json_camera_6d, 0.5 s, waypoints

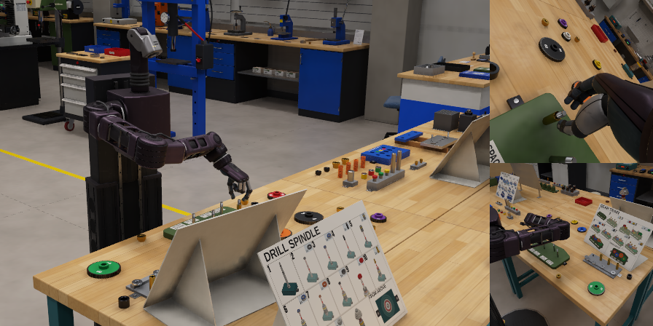R -20 111 2110, -1 96 27, 96 9 -27, 26, tips 13 20 104, 20 59 105, 5 59 105, -8 34 55, -18 33 50. Base. Camera 1671, 2 -96 -29
{"arm": {"position": [-0.020, 0.111, 2.110], "rotation": [0.285, -0.255, 0.924, 0.958, 0.090, -0.271], "gripper": 0.026, "thumb": [0.013, 0.020, 0.104], "index": [0.020, 0.059, 0.105], "middle": [0.005, 0.059, 0.105], "ring": [-0.008, 0.034, 0.055], "little": [-0.018, 0.033, 0.050]}, "base": [0.000, 0.000, 0.000]}

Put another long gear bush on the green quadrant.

{"arm": {"position": [-0.051, 0.096, 2.011], "rotation": [0.379, -0.245, 0.892, 0.925, 0.118, -0.361], "gripper": 0.030, "thumb": [0.013, 0.018, 0.104], "index": [0.020, 0.061, 0.105], "middle": [0.005, 0.060, 0.105], "ring": [-0.008, 0.034, 0.055], "little": [-0.018, 0.032, 0.050]}, "base": [0.000, 0.000, 0.000]}
